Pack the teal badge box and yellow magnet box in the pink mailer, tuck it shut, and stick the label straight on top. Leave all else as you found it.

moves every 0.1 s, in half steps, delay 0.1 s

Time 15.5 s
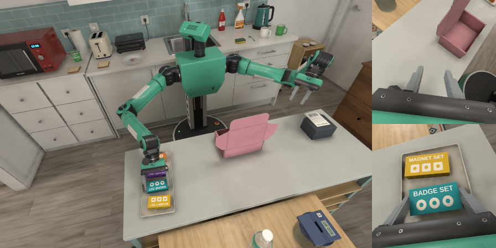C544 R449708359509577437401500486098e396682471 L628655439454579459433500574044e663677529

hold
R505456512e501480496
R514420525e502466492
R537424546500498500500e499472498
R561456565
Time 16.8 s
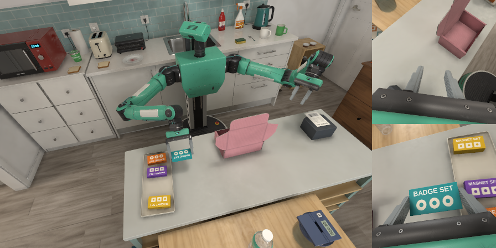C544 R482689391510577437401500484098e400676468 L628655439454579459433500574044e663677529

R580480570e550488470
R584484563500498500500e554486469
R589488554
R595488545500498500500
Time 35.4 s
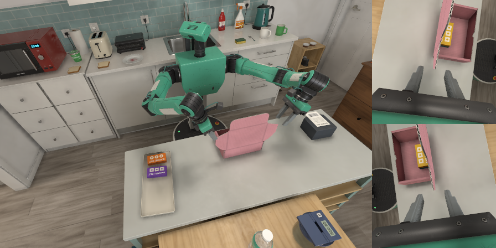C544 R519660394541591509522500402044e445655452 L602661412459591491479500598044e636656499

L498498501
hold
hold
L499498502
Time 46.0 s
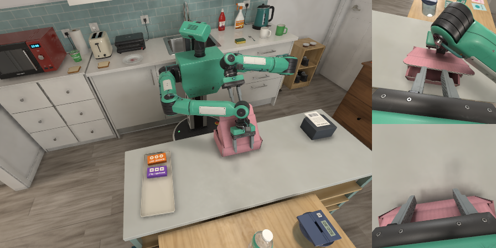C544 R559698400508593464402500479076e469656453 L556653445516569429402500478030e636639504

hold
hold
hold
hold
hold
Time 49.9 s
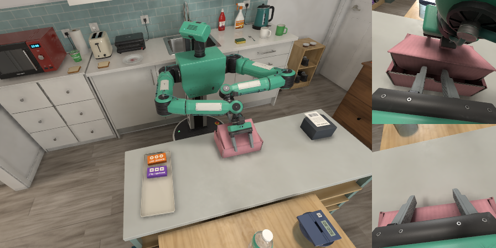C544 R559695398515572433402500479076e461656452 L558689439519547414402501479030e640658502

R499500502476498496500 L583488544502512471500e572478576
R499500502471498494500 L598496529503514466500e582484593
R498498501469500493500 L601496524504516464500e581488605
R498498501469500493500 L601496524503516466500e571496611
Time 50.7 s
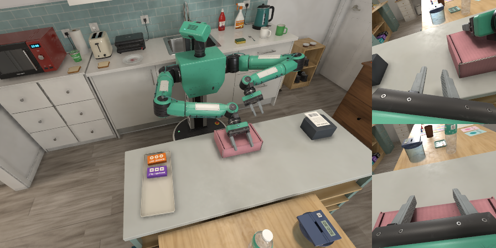C544 R559693399519541411402500479076e458658452 L597686455521541411410544499030e669653542

R488444507498490501461 L597496523504516464500e529524626
R483442508505480505500 L587494522504516464500
R478464511510470509500 L578492519501516465500
R476478510514466510500 L574494516501514465500
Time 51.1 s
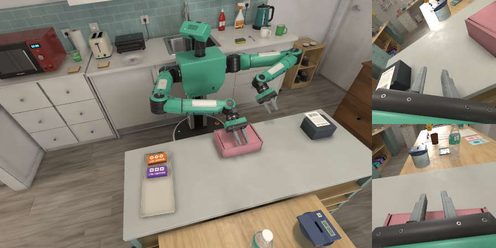C544 R558685400526540412404498471030e452653452 L618686459521538410425566510030e676658569

R476484510513464512500 L574496516503514466500
R476484512513464512500 L576496517503516466500
R475484514513466512500 L576494517502516463500
R473482513514466510500e452472516 L574494516502516463500
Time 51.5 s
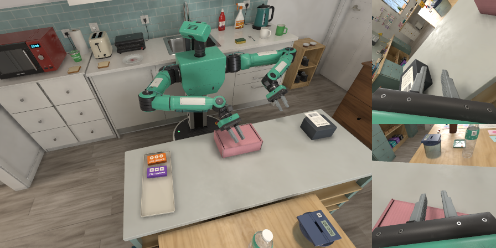C544 R553681402543551426415494447030e438649454 L635685462520535408446582519030e676665589

R473484513516466511500e458474515 L576494517503514466500
R472482513513466512500 L576494517503514466500
R473484513513466512500 L574494516501516465500
R473484515514466510500 L574494516501516465500
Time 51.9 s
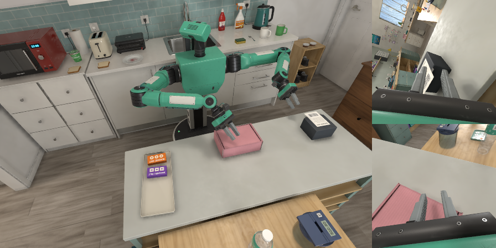C544 R548678405555562444432494427030e428644458 L651685465519532407471592526030e674670604

R471482515514464510500 L570494517503514466500e487518538
R471482515513464512500 L542494512502508478500e493512517
R473484515513468512500
R482490512509480507500
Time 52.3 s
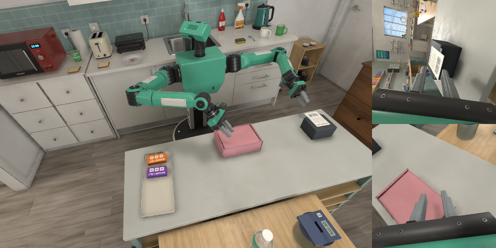C544 R543674408561571466453498412030e423644459 L665684468516529406494596529030e671674612

hold
R499498502500498500500
R499498502
hold
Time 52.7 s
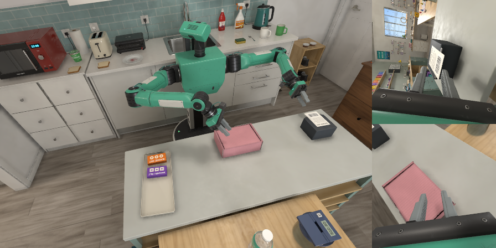C544 R541673409562574474462500408030e422645459 L665684468516529406495596529030e671674612

hold
hold
R496498501
R496500499
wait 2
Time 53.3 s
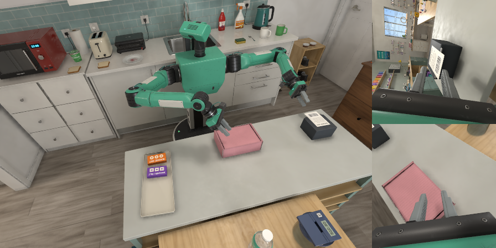C544 R540673409562574474462500408030e422645459 L665684468516529406495596529030e671674612

L498496501
hold
L503510490
L516534473500498500500
L520542458
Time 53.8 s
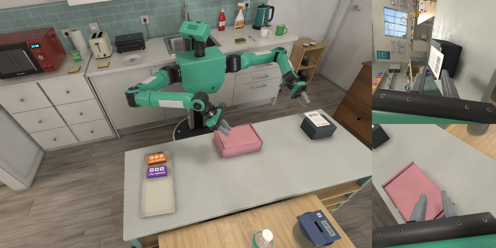C544 R540674409562574474462500408030e422645459 L666686467516529406495596529030e671673611

L515528452500498500500
L509510461
L504500478
L500498494
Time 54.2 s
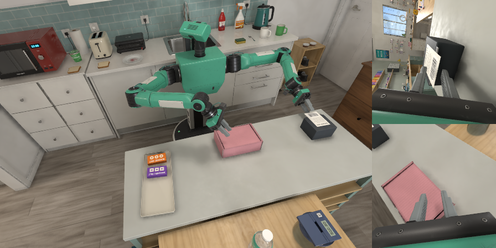C544 R541674409562574474462500408030e422645459 L669691457517529406495596529030e674670602

hold
hold
L498496501500500500470
hold
hold
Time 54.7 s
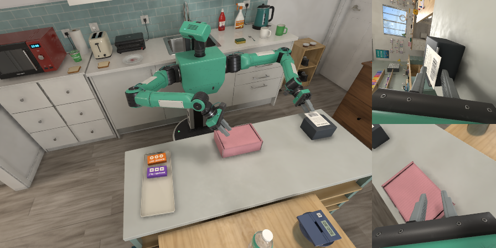C544 R541674409562574474462500408030e422645459 L670691457518529406494596529025e674670601

L498498501
R498498501
hold
hold
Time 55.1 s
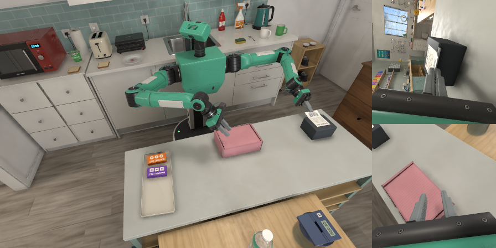C544 R540674409562574474462500408030e422645459 L670691457518528406495596528000e675670601

L497480503
L496456507
L495432509
L495422509
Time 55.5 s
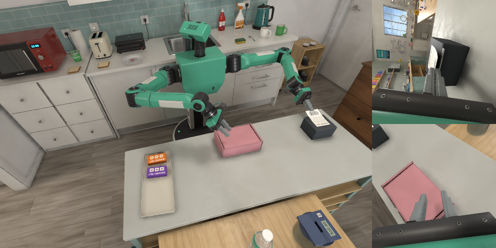C544 R541674408562574474462500408030e422645459 L669687457517529406494596529000e674670601

L484420506
L467426499
L437452489
L410480479
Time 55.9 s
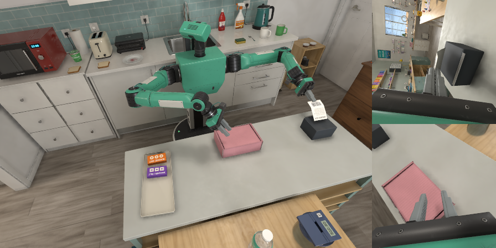C544 R541674409562574474462500408030e422645459 L666671458517530406494596529000e675669601

L397498476
L395502475e505466429
L395504475
L395502475
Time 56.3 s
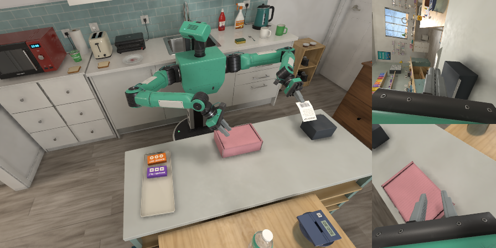C544 R540674409562574474462500408030e422645459 L646669453518530406494596529000e676663589

L395506475
L397504476
L397506476
L397506476502500499500e475460387
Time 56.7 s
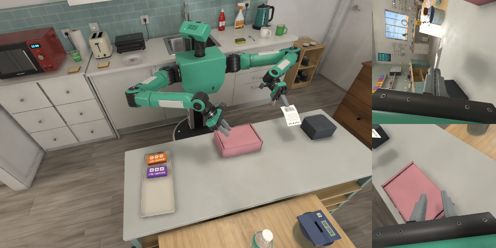C544 R540674409562574474462500408030e422645459 L624670448518529406494596528000e676656569

L397504476
L397502476500500500500
L397506476e449478382
L397506476e439474384
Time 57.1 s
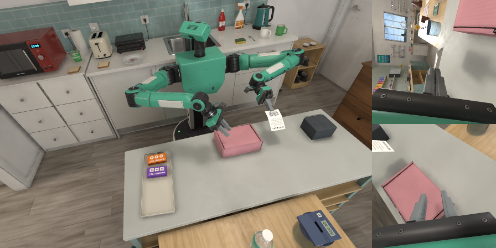C544 R540674409562574474462500408030e422645459 L602672442518530406495596529000e669649545

L397504476e431480388
L397504476500500500500e426486392
L397504474e422486400
L397506476e416488406
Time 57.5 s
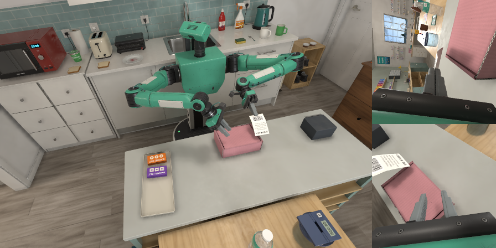C544 R540674409562574474462500408030e422645459 L580673436518529406494596529000e655644522

L399506476
L406504478
L441500488
L478500498500500500500
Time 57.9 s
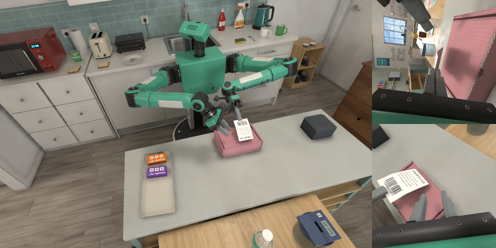C544 R540674408562574474462500408030e422645459 L558675431518529406494596529000e637643504

L501498502
L503498503
hold
hold
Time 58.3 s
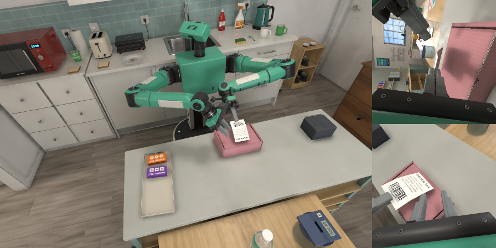C544 R540674409562574474462500408030e422645459 L556675430519529406494596529000e635643502

L501498502
L503498503
hold
hold
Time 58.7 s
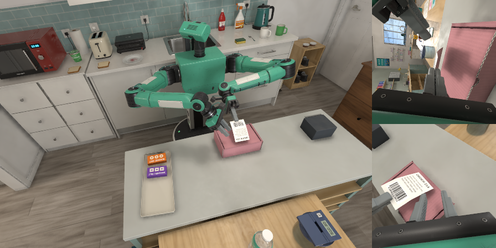C544 R540674409562574474462500408030e422645459 L556675430518529406494596529000e635643502

hold
L499514502500498500500
R505502504 L499530502500496500500
R533520509500502500500 L498534506
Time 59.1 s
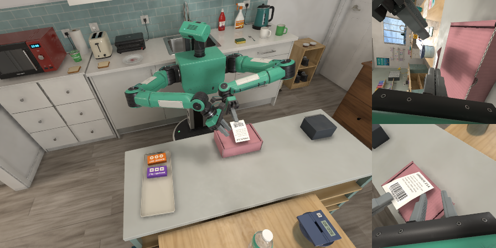C544 R540674409562574474462500408030e422645459 L556677431519530406494596529000e635643501

R562540517 L500532508
R575550521499502502500 L501532513
R571552520 L498534514e496516493
R550554514500502500500 L496534515e494514492
